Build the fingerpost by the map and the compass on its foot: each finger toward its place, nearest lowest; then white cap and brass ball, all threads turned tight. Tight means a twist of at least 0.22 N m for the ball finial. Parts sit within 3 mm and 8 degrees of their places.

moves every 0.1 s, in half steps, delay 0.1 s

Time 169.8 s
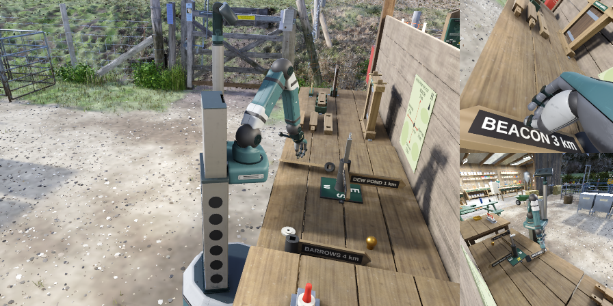C526 R600717690500600499568501573012t515534625i521562626m504560625e558583640

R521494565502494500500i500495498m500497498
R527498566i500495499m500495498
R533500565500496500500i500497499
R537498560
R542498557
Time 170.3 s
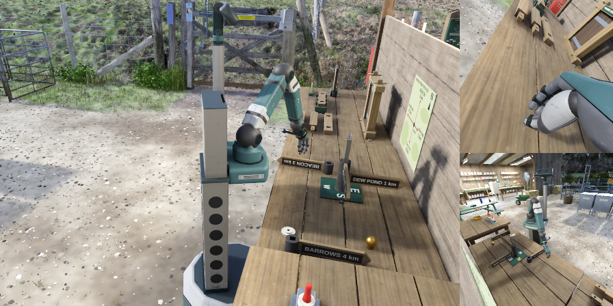C526 R606717707500600500565501576011t515534624i521560626m504560625e561589647

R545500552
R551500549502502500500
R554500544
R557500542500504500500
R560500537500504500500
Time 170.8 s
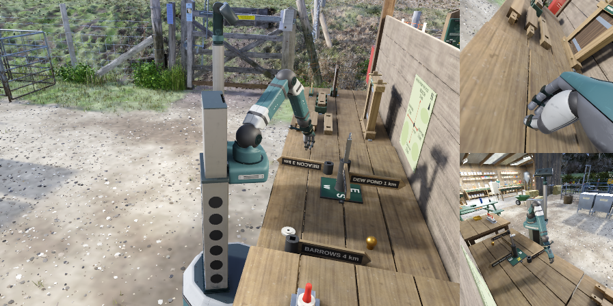C526 R619717720500600500565500576010t515534624i521559625m504560625e565598652

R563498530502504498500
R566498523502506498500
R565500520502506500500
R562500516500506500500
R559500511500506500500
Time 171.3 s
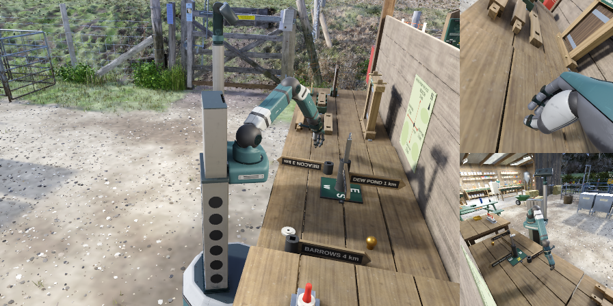C526 R635717728500600500568500573010t515534624i521559625m504560625e572608655

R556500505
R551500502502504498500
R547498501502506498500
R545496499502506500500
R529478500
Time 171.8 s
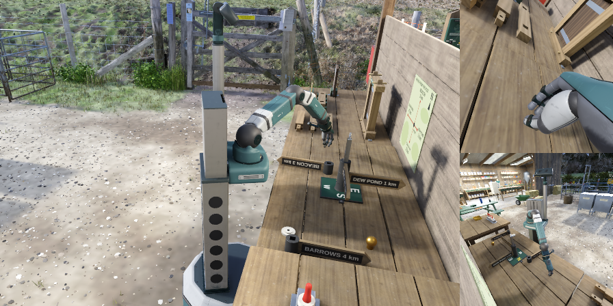C526 R649717730500600500572500570010t515534624i521559625m504560625e578617655

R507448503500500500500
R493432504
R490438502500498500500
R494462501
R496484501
